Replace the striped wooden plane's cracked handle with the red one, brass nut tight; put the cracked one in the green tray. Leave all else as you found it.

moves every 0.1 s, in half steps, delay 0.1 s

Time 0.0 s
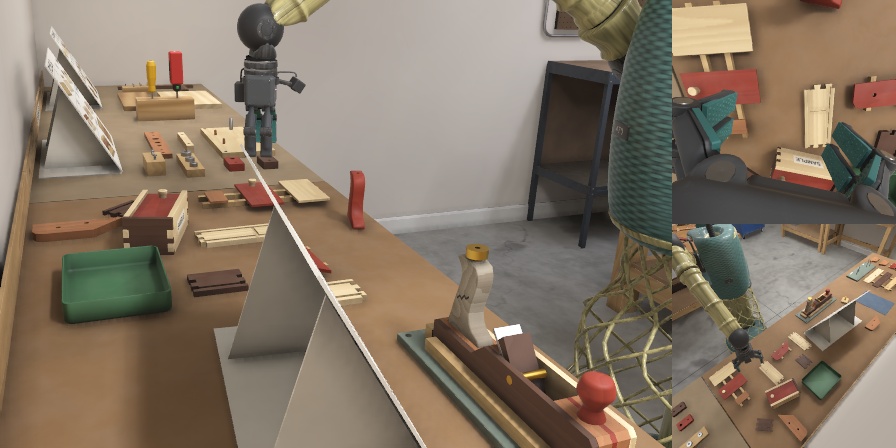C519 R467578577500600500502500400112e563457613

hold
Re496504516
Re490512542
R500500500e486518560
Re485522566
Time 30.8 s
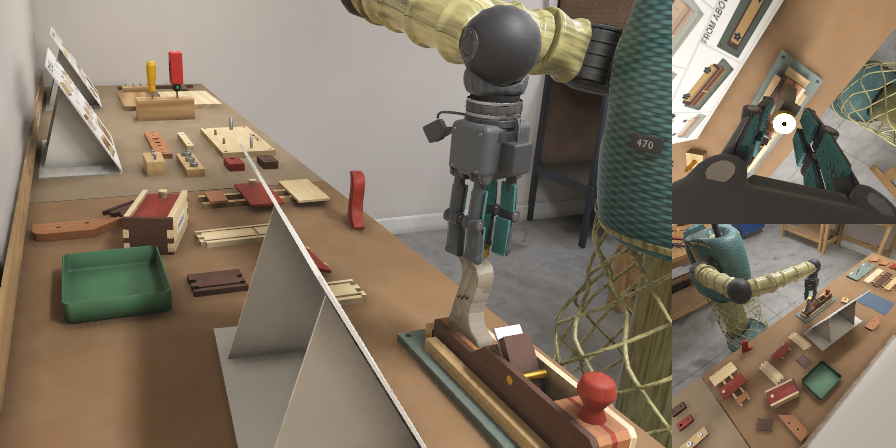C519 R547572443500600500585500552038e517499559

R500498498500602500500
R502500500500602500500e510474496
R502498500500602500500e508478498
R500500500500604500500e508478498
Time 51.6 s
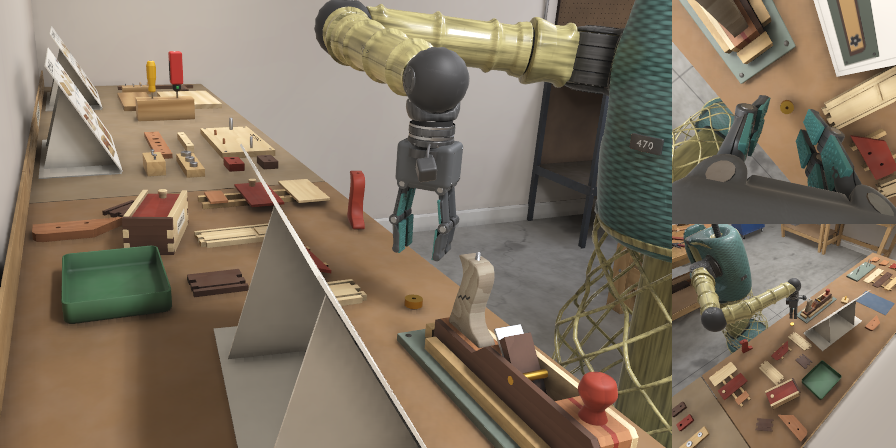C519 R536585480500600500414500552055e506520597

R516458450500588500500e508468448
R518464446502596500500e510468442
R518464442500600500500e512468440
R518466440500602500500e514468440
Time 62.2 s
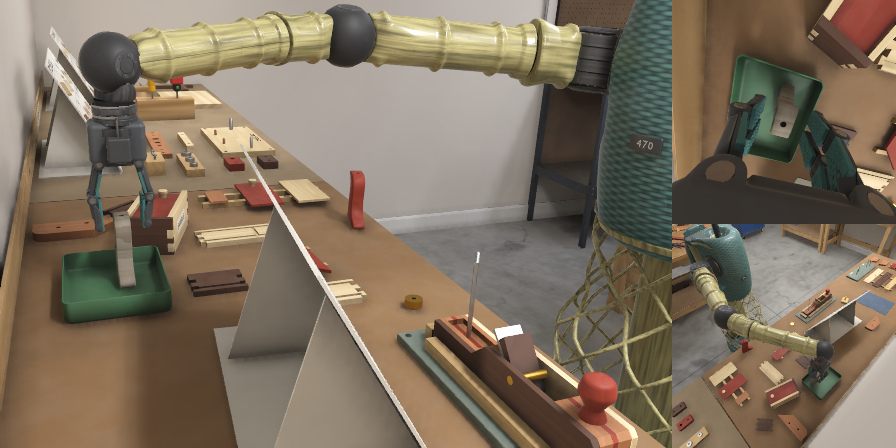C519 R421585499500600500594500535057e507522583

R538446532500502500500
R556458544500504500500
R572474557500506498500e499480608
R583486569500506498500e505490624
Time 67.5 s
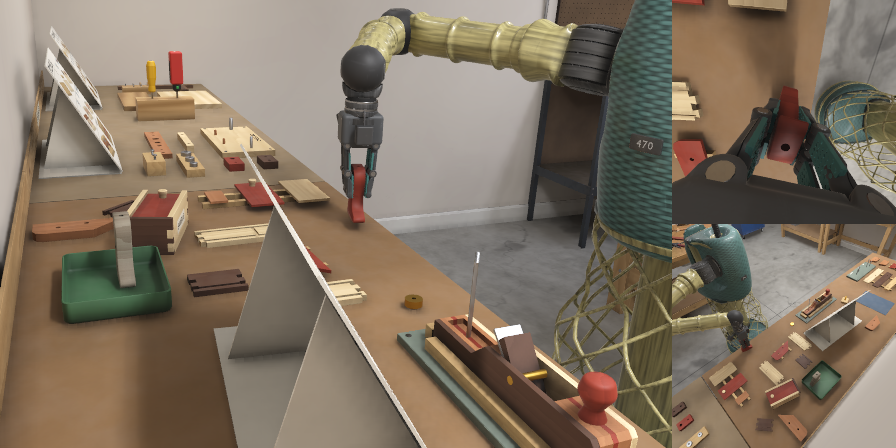C519 R515593575500600500599500514023e542526692

R506444478
R510438462500498500500
R514438444
R519440430500496498500
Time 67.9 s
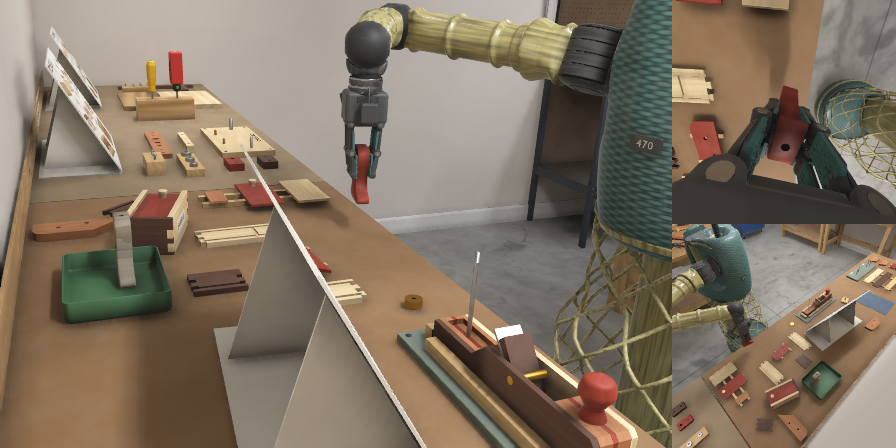C519 R517581569499600500599501515023e539523689

R523442416e447464426
R525442406500496500500e443464412
R525444400500494500500
R527444398500494500500
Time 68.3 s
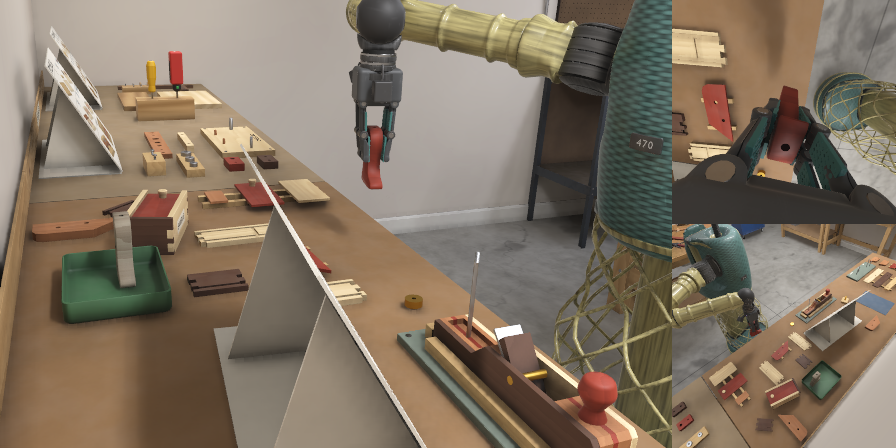C519 R521569551500600500598500518023e528515673

R527450396500496500500
R529458394498496500500e461458394
R529466392498494500500e465466392
R529476392e469470388
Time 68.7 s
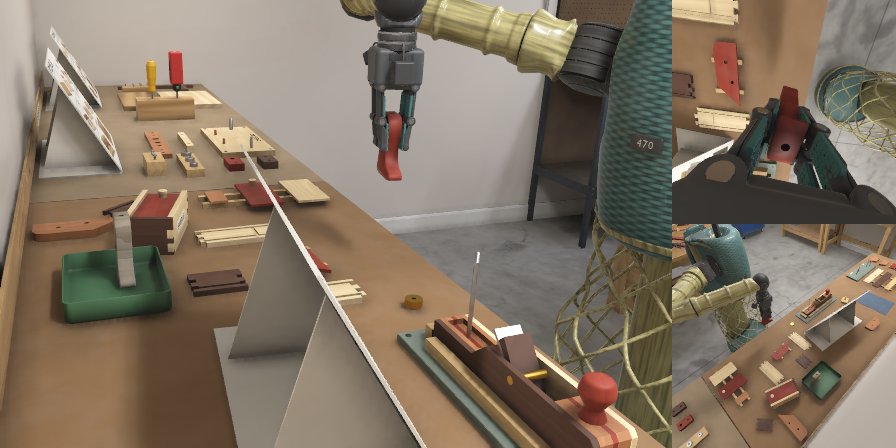C519 R527559528500600500598500522023e518504651

R527486390500496500500e473474386
R529492386500494500500e477478380
R531496384498494500500e483482380
R531498384498496502500e489484380
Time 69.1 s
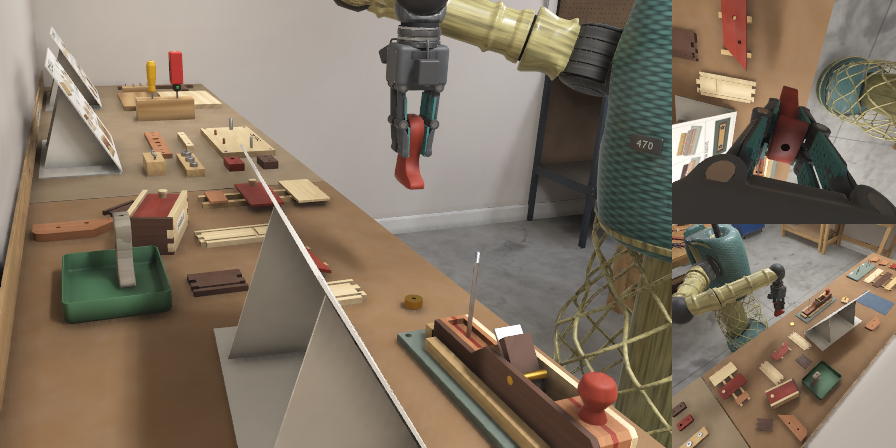C519 R533556504500600501597499526023e512498625

R531500384498496502500e495488380
R529502384498494500500e501490382
R529502384e507492382
R529500386498496500500e511494386
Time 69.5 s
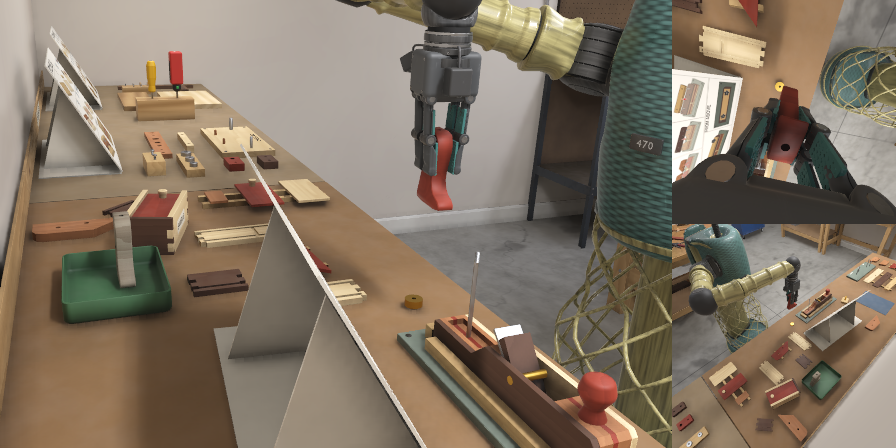C519 R539556479500600501596500529023e510495598

R529498386498494502500e517496386
R529498384498494502500e521500386
R529502390498496500500e525504392
R527502398498496500500e529502402
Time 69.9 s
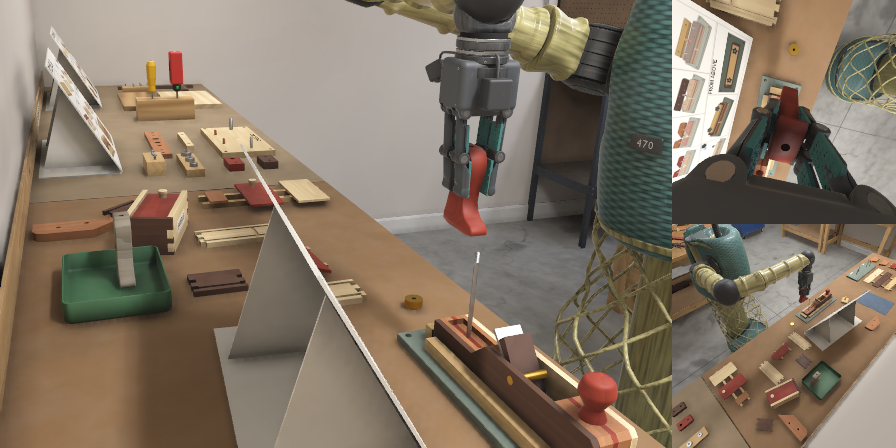C519 R546556454500600501595500532023e514494573

R523500410e529502414
R517498426498496502500e525504432
R512498446
R506500466
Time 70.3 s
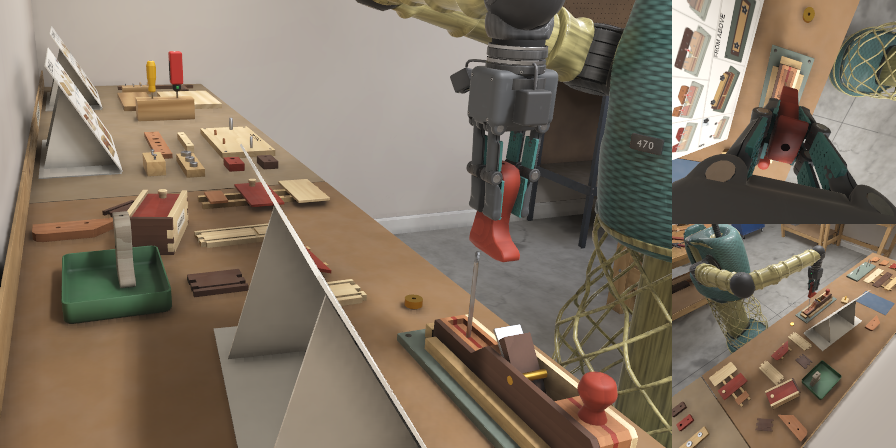C519 R550556436500600500594500535023e520495553

R502498482
hold
hold
hold
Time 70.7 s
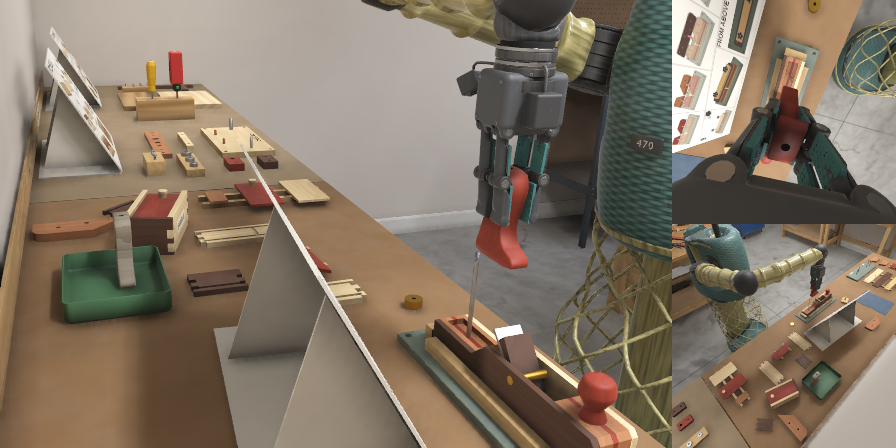C519 R551556432500600500594500535023e522495549

hold
hold
R500500502
R498500504
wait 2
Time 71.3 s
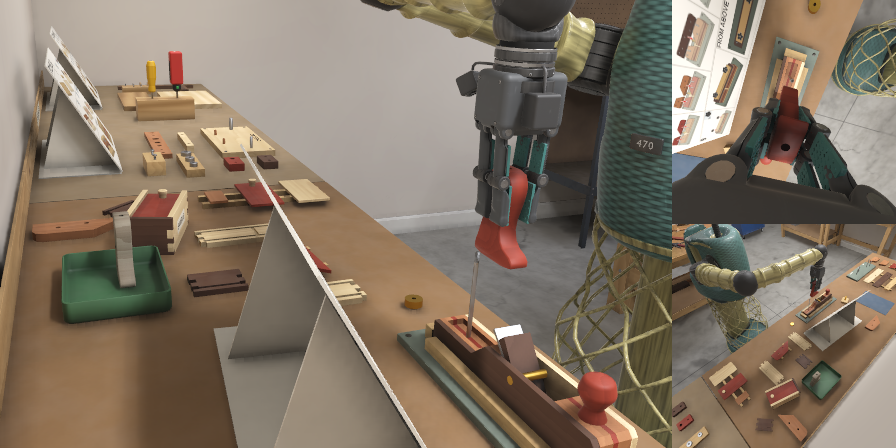C519 R551556433500600500594500535023e522495549

hold
R498500508
R494500518
R490500530e486506528
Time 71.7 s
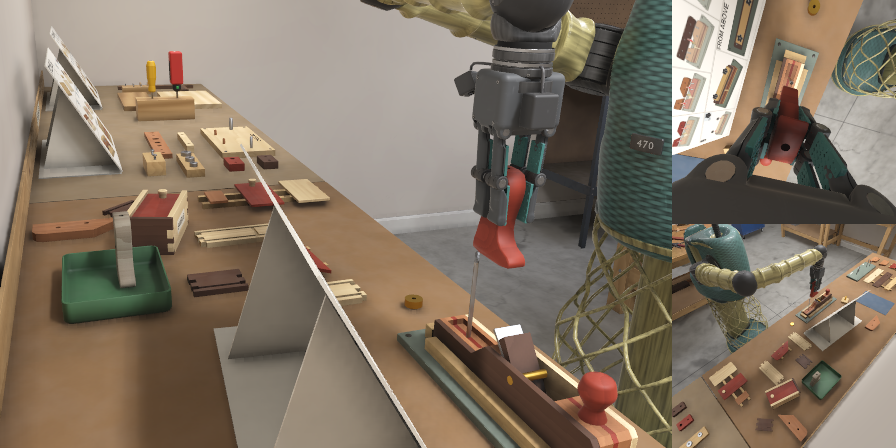C519 R550556434500600500594500535023e522495550

R488500540500498498500
R490502536
R492500526
R496502512
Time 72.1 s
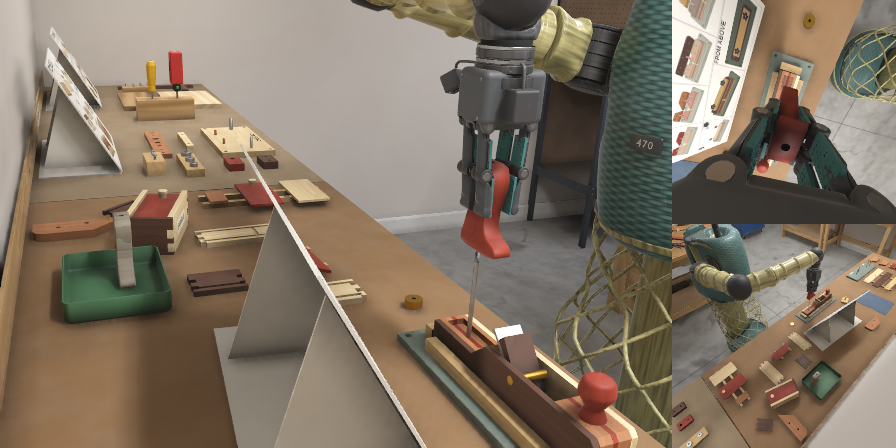C519 R548557441500600499593500536023e518495557

R500504502
R500508500
R500510500
R500512502
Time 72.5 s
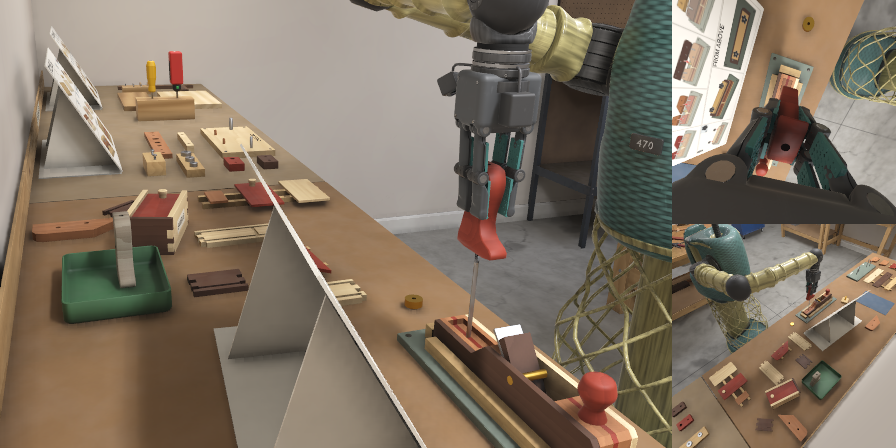C519 R547558442500600500593500536023e518495559

R500512500e498510498
R500508500e498510498
R502504498e500504496
Re500500498
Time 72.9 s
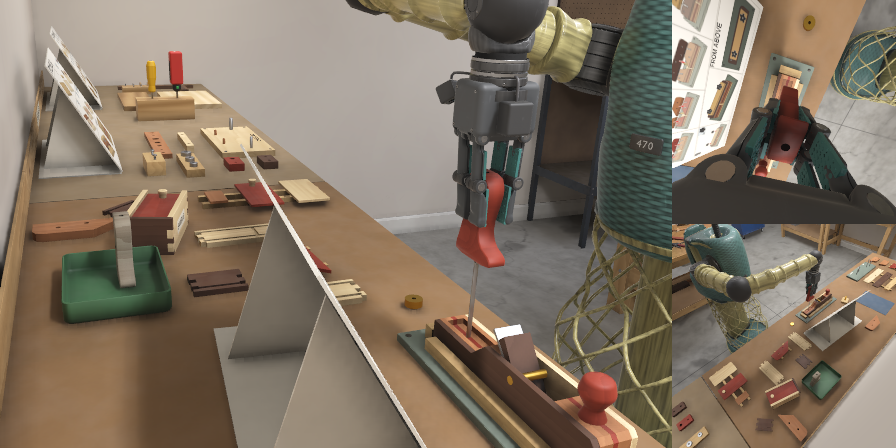C519 R547560442501600500593500536023e517497559

R502498500
hold
hold
R500506500
R502514500
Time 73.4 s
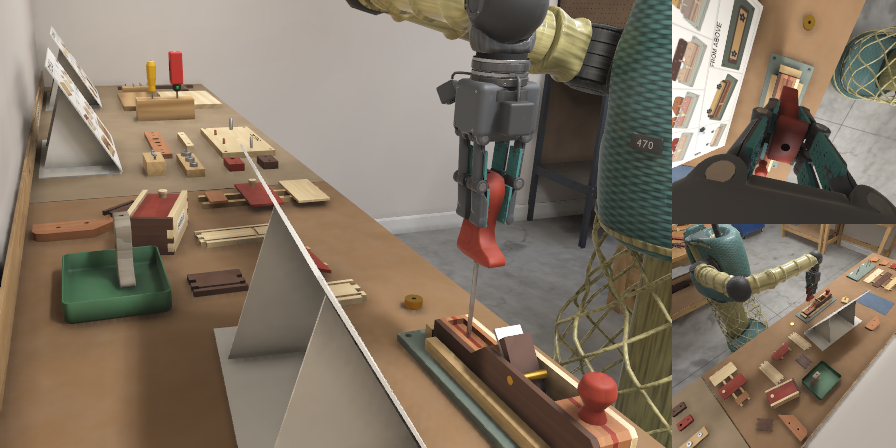C519 R547560442500600500593500536023e517497559

R502528500
R500540500e496522496
R500562498e494534494
R500586498e492544492
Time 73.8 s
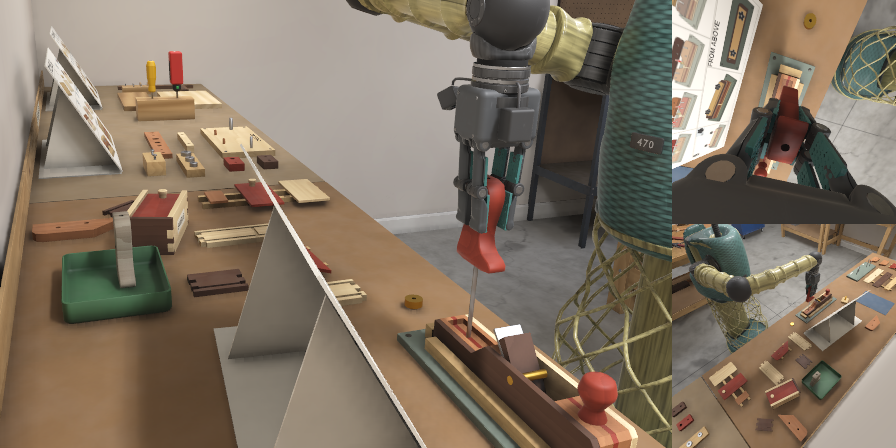C519 R548562442500600499593501536024e517498558

R498596498e490548494
R498578498e492540496
R502546498e496526496
R504540498e498520494
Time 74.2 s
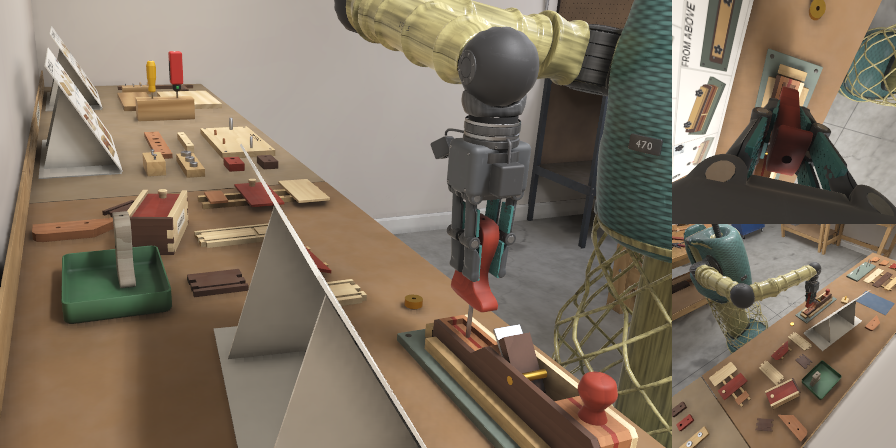C519 R547579442501600500593499536024e516506557

R502534498e498516496
R502530498e500514492
R502522498e500512494
R502514496
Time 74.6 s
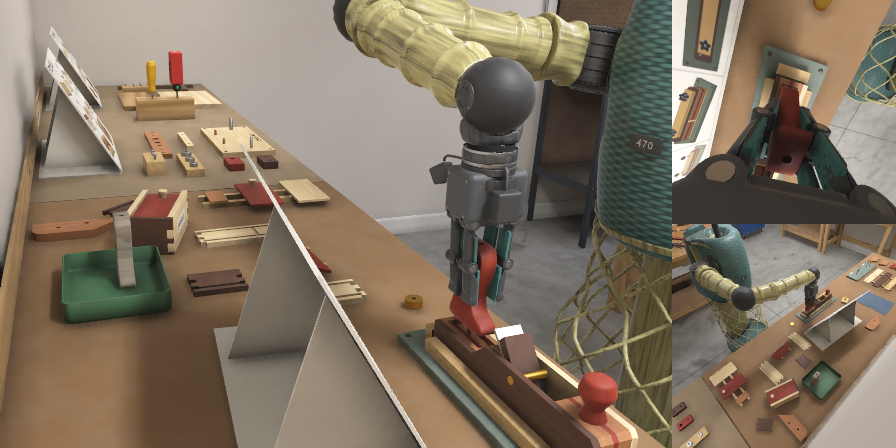C519 R547586442501600500593500536024e515510557

R502508496
R502506496
hold
hold
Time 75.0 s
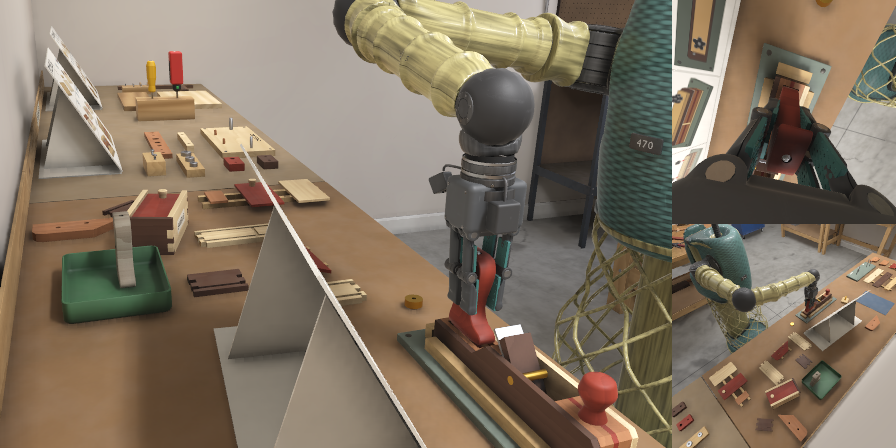C519 R547589442501600499593500536024e515511557

hold
R502500498
R502504498
R502508498
R502514498
R502516498
R500508498
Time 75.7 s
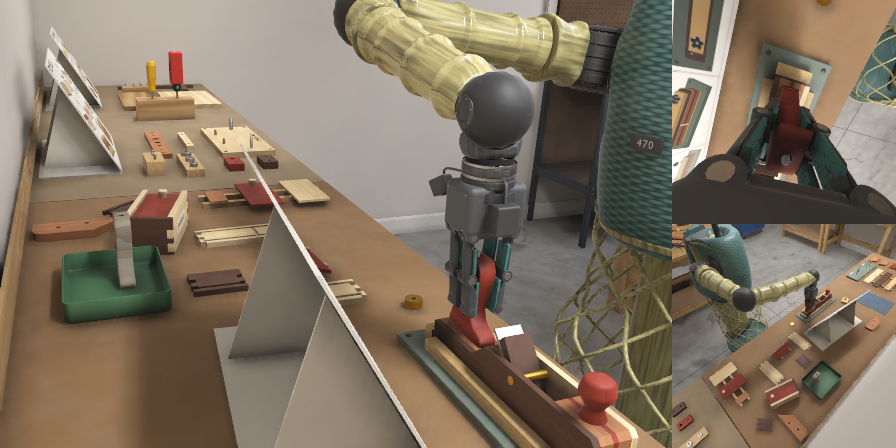C519 R548590442501600500593500536024e515512556

hold
hold
R502506498500500502532
hold
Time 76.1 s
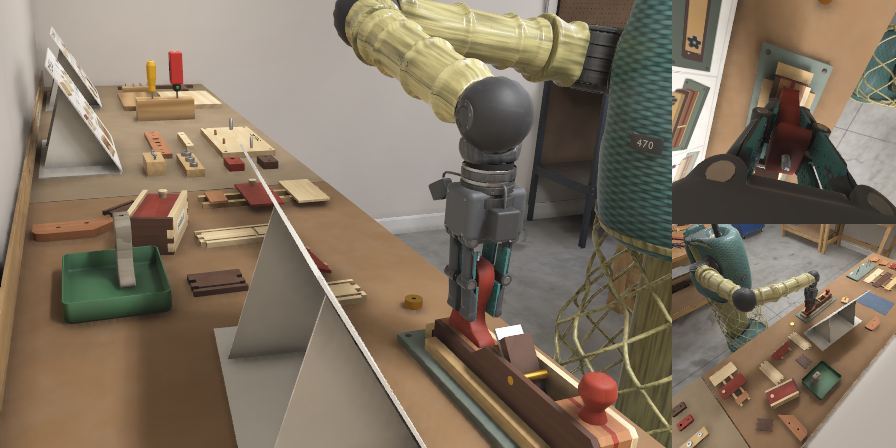C519 R547591442501600500593500536024e515512556

hold
hold
R498496502
hold
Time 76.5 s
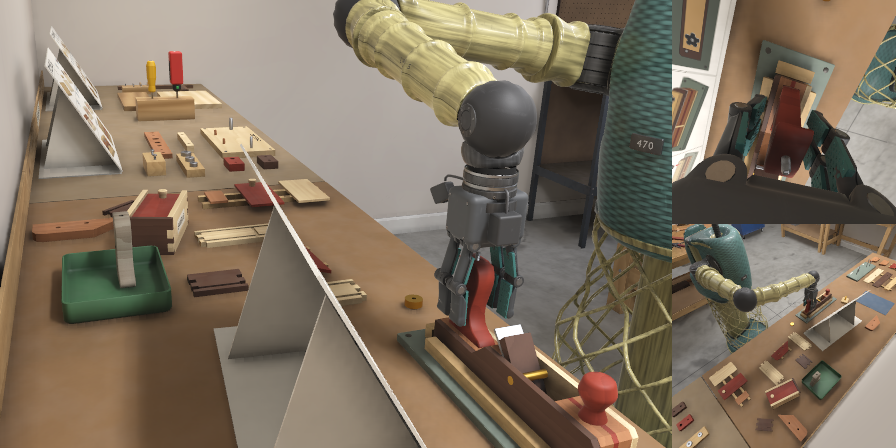C519 R548592442500600500593500536056e515512555

R500496500
R500490500
R500476500e500496502
R500464500
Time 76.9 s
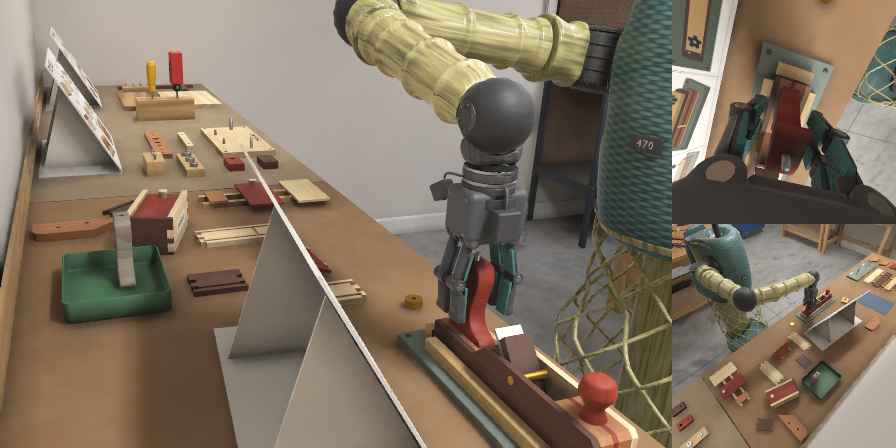C519 R547591442500600500593500536056e515511556

R500452502500498500500
R500440502500492500500e502472508
R500438510500482500500e500476514
R496446518500468500500e496480524
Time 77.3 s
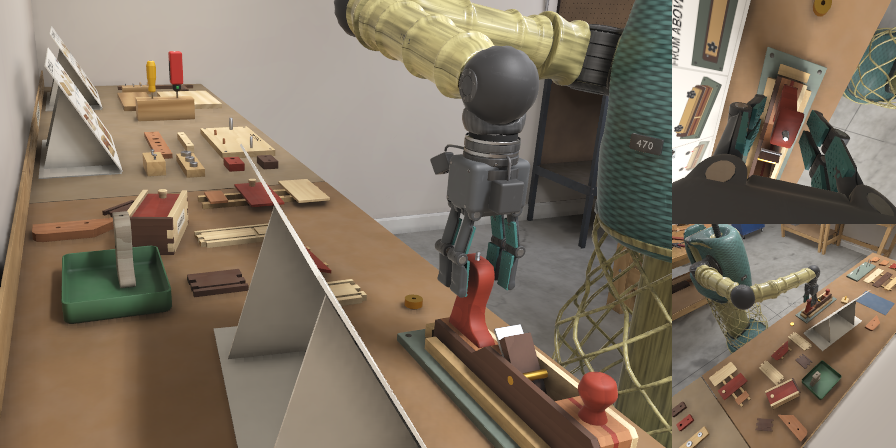C519 R547580443500600500592501538056e515507557

R492456528502452500487e492488532
R488470538502436500500e488496540
R484484546500422500500e484506550
R482494554500412498500e482512556
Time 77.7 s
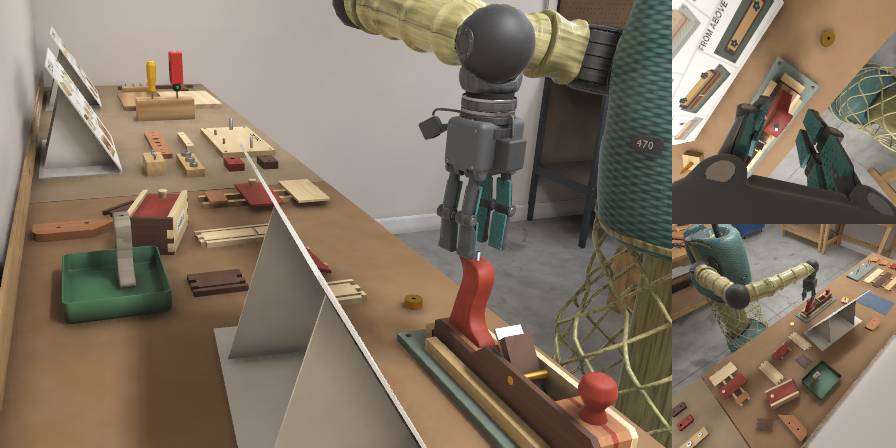C519 R546571448499600500574500567043e514504564

R482500558502406500500e482518558
R484500556502402500500e484518556
R484502554502402500500e486518556
R482506554500404500500e488518554
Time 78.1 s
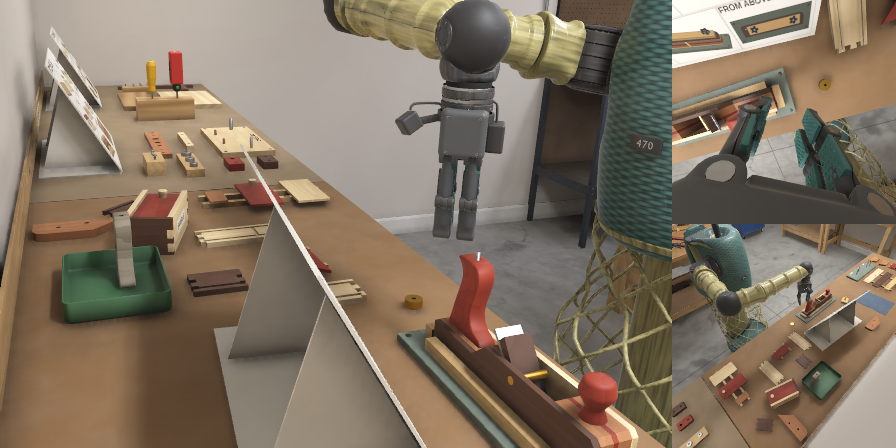C519 R542570460500600500514500599043e510508576

R484514554500404500500e488522556
R484518554500402500500e490524554
R484526550502404500500e492526548
R486532544502408500500e492532544
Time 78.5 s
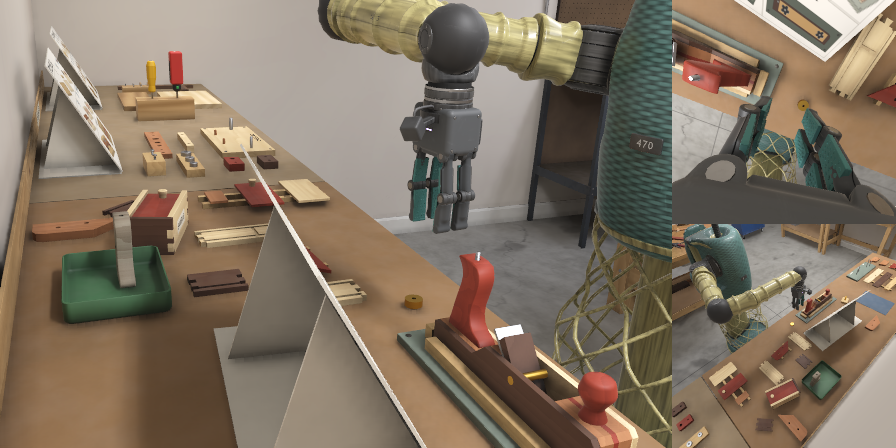C519 R538573472500600499445501584043e507512588

R490542538500420500500e494532538
R490552532500432500500e496528530
R492558524500448500500e496532524
R496560516500462500500e498534512
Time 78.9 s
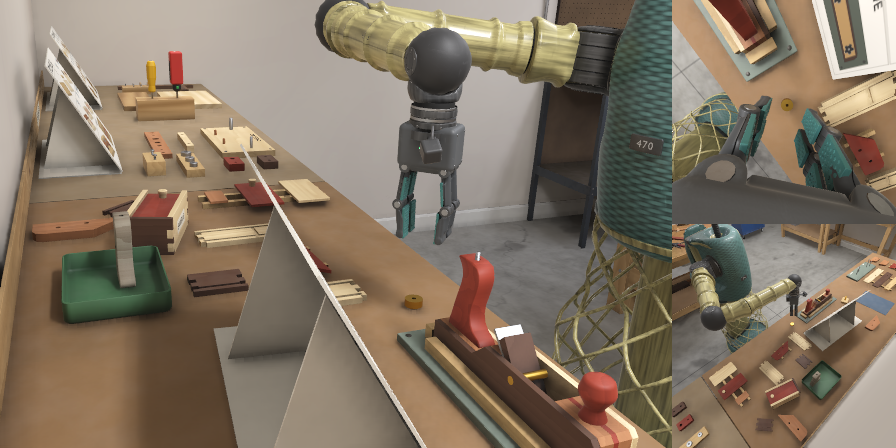C519 R535582481500600500407500537043e506519597

R498558510500478500500e498530508
R500550506e498526504
R500538500500498500500e500518496
R502530498e500514494
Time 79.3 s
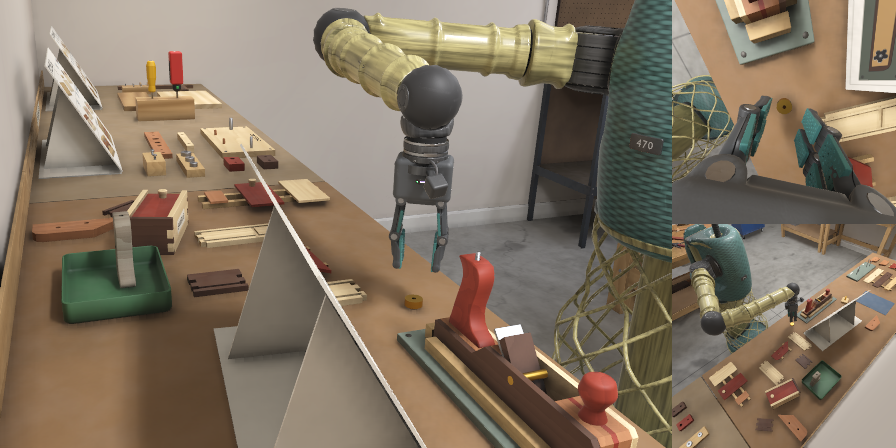C519 R534594483500600500402500519043e505525599

R500514498e500508496
R500502500e500504498
Re500506500
hold
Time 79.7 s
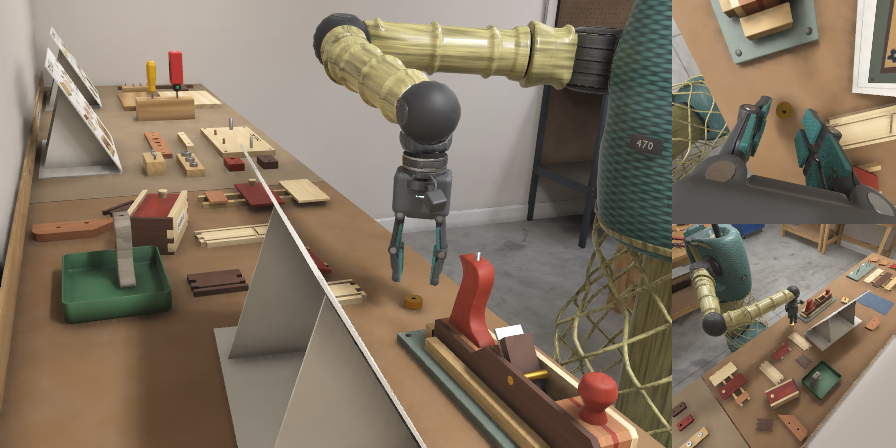C519 R535598483500600500402500519043e505527599

R500500500
R500504500
R500510500
R500522500
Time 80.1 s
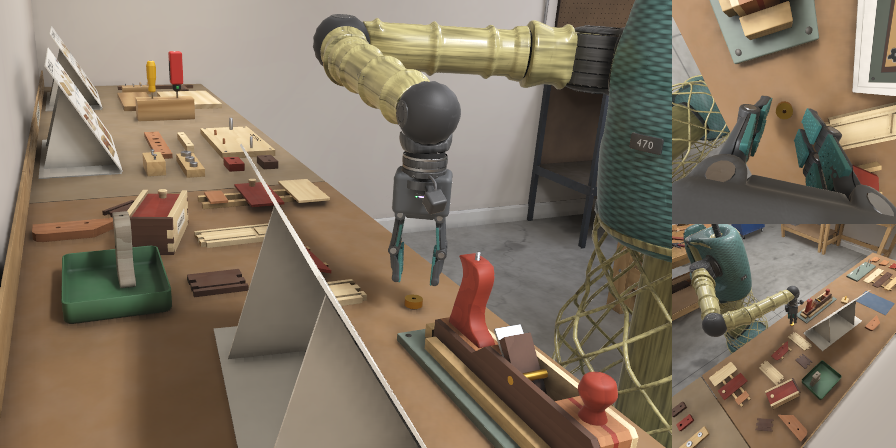C519 R534598483500600500402500519043e505528599

R498536502
R498542502e500524498
R498538500
R500530500
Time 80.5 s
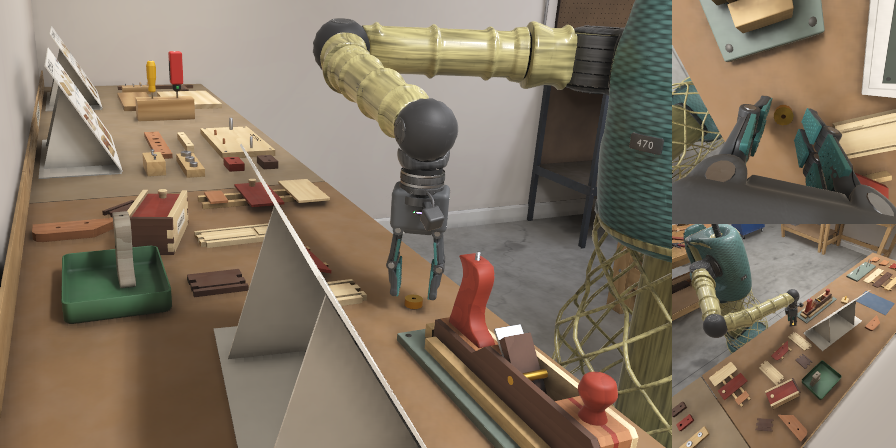C519 R534605484500600500402500519043e505531599

R500518500
R502510500
hold
hold
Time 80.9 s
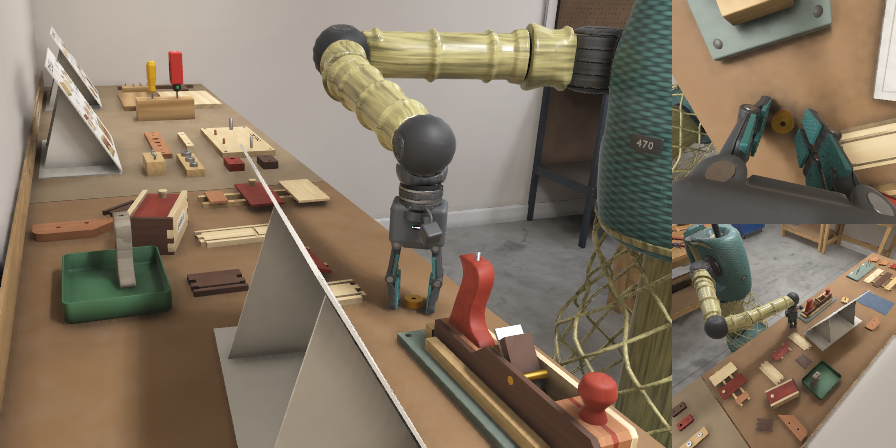C519 R534610484500600500402500519043e505533599

R500500500
hold
R500500500500500500471
hold
hold
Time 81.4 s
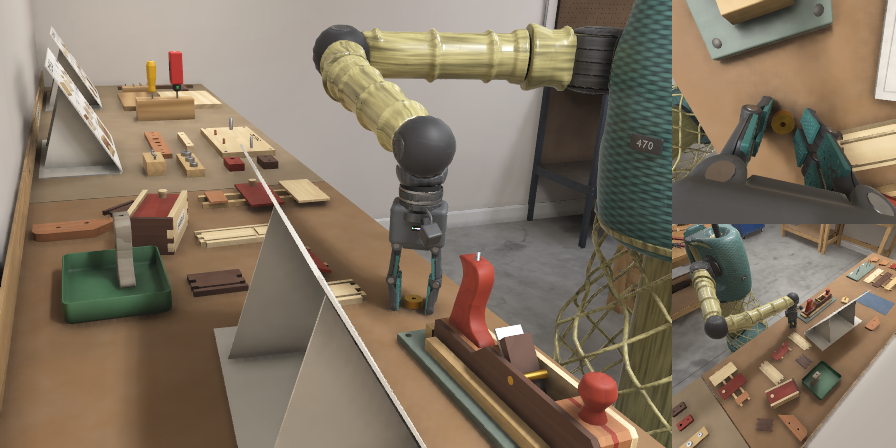C519 R534610484500600500402500519031e505533599

hold
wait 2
R500496500
R500488500
R500476498e500492500
